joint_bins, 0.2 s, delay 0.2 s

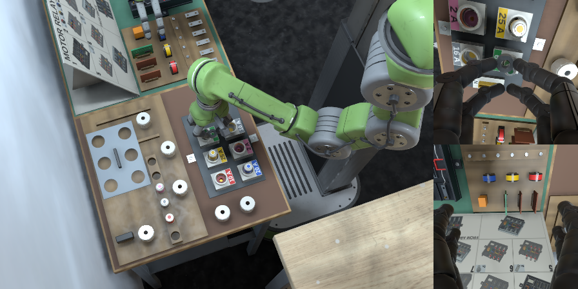R joints 22 -33 88 61 113 156 2, 414 -331 209, 0 0 -100, 0 100 0, 126, tips 18 -74 147, 18 74 147, -18 74 147, -18 -74 147. L joints -37 -17 37 94 117 151 -18, 353 -4 101, 1 0 -100, 99 14 1, 18, tips 19 16 146, 18 -18 146, -18 -8 144, -18 9 144. Torso joints 780. Base. Camera 513 488 1261, -13 -35 -93, -94 33 1

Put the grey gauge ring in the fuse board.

128 128 128 128 128 128 128 255 128 128 128 128 128 128 128 128 128 128 128 128 118 131 110 136 142 111 154 7 128 128 128 128 128 128 128 128 128 128 128 128 128 128 128 128
